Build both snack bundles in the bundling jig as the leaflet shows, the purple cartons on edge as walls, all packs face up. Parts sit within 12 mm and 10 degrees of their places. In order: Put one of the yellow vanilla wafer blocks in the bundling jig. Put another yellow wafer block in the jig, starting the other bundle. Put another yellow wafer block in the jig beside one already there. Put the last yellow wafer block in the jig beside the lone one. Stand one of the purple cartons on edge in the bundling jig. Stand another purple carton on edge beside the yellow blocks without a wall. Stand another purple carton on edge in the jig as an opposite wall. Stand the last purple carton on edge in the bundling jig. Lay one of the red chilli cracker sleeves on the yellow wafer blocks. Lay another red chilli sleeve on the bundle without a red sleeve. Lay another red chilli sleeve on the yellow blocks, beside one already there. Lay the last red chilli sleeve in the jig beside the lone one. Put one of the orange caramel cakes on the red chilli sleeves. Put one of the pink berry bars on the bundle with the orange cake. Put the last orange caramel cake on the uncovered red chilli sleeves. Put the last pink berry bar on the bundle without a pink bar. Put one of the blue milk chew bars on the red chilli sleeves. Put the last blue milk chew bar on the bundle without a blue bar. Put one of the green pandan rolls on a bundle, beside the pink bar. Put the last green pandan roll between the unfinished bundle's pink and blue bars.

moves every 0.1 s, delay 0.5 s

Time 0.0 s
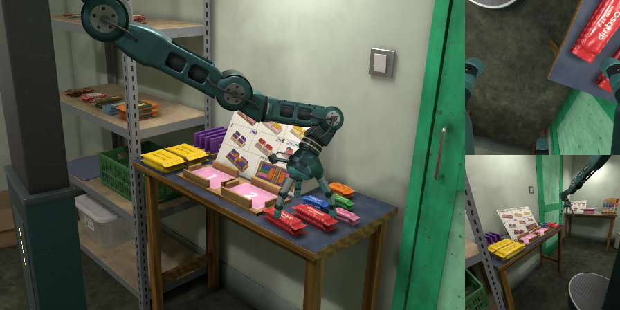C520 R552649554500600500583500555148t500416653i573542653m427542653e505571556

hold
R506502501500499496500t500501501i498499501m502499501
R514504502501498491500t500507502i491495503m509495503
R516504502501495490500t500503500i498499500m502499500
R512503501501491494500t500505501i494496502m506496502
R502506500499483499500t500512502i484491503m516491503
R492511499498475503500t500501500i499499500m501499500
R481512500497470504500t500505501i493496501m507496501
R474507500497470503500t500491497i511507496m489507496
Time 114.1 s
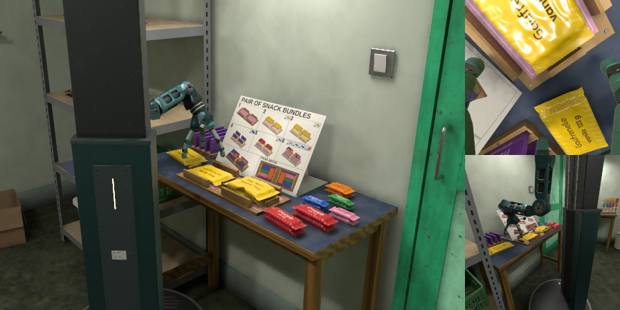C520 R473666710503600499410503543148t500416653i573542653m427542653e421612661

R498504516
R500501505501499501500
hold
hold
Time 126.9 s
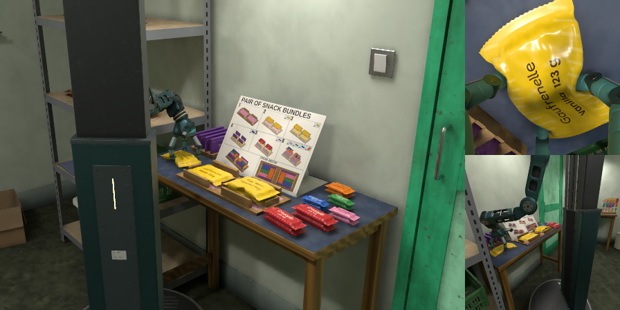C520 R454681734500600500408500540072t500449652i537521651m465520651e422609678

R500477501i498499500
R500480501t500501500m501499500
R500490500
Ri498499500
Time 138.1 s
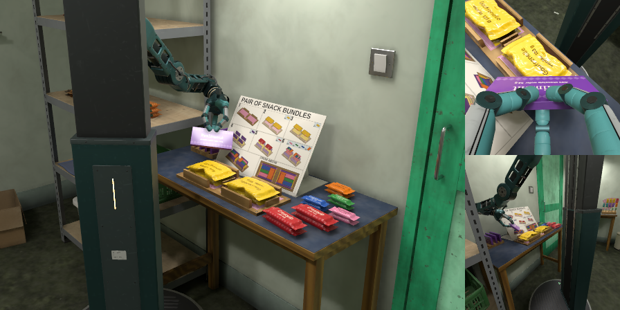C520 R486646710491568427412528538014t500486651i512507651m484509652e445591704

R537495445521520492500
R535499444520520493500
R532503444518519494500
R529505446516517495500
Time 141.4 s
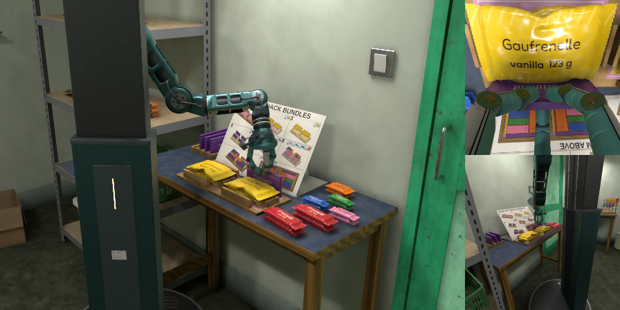C520 R530662649502600506478495597014t500486651i512507651m484509652e459601658

R500498500t500501500i499500500m501500500
R500489500
R499479502500501500500
R493478510502505498500
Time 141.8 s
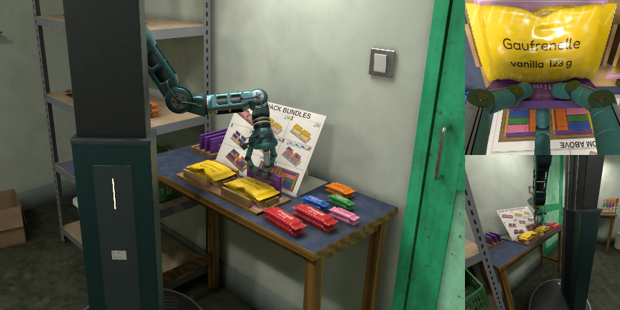C520 R530662649503600506478495597033t500475653i521512652m478512652e459601658

R486484522504510495500
R476493537508518491500
R469499548511525489500
R464505553514529489500
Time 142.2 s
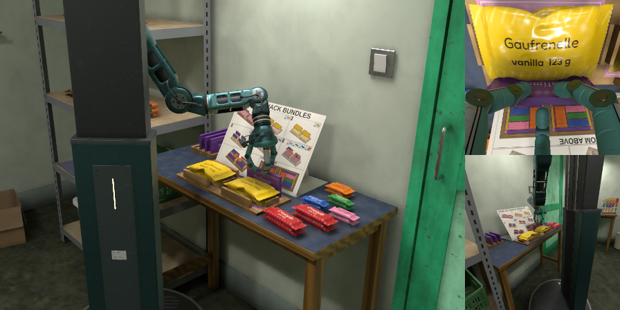C520 R530658649503600506479495598032t500475653i521512652m479512652e459601658

R463509554517530489500
R463513552520531491500
R463515549521531493500
R462514548522531497500
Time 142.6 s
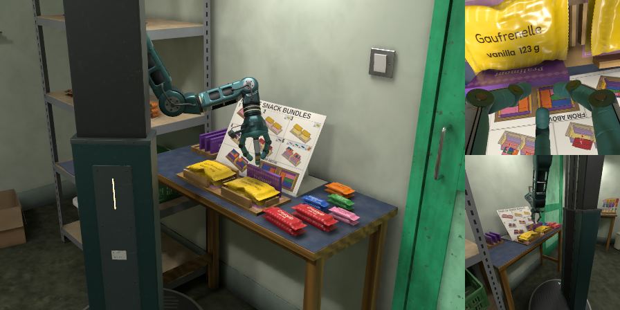C520 R524654660514598512496488599032t500476653i521512652m479512652e453604660

R462511547522531501500
R463506548521531505500
R465502548520531508500
R468499549518531512500
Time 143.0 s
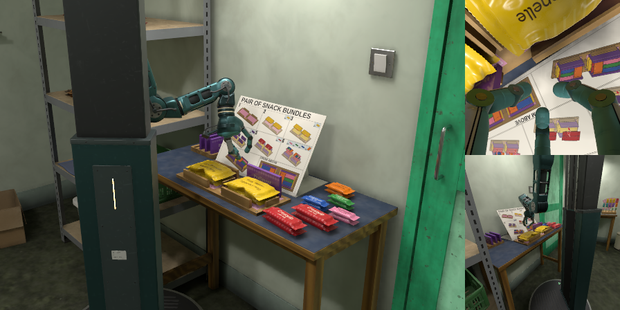C520 R507658685538589525538460583032t500476653i521512652m479512652e431611661

R473496551516531516500
R481494552512531520500
R489492553509531522500
R496492555505531523500
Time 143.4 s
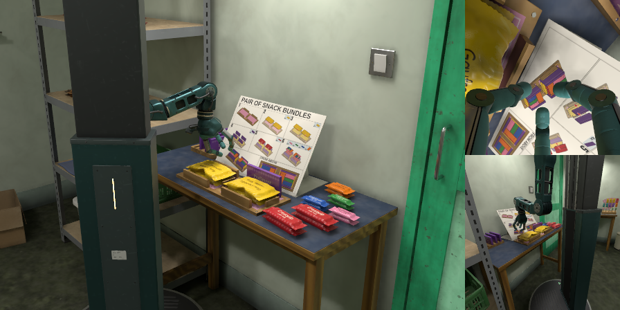C520 R494660702547583530566444550032t500476653i521512652m479512652e424612659

R500493555502531523500
R504495556500532522500
R506496556498533521500
R508498556497533519500
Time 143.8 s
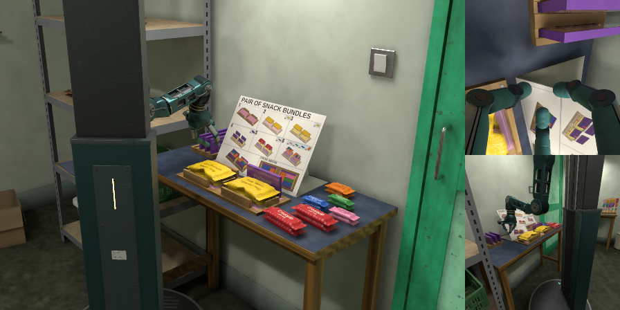C520 R483659722541588526590457505032t500476653i521512652m479512652e426612663

R508499553496532517500
R506499541496525513500
R504499528497517508500
R503500514499509503500
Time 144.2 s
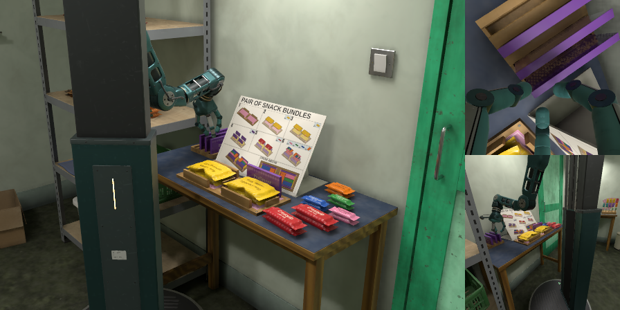C520 R483657747518598510589488457032t500476653i521512652m479512652e444602685

hold
hold
hold
R500508501
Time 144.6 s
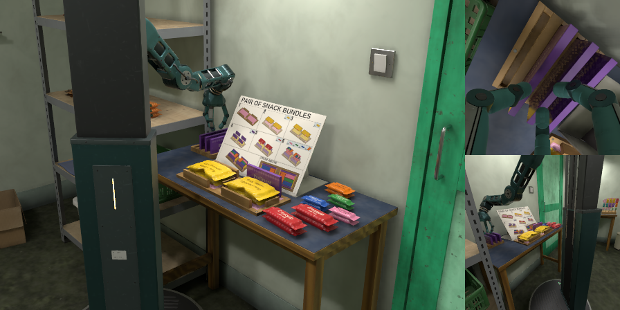C520 R484657763502600500571499430032t500476653i521512652m479512652e453591698

R500516501
R500519501
R501517501
R500510500
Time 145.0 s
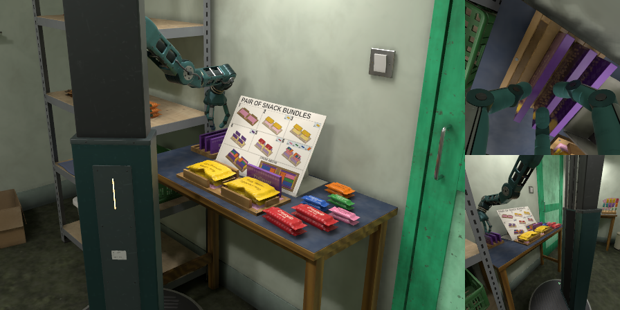C520 R485656765500600500568500426032t500476653i521512652m479512652e455587702

R500504500
hold
hold
Rt500503500i498499500m502499500
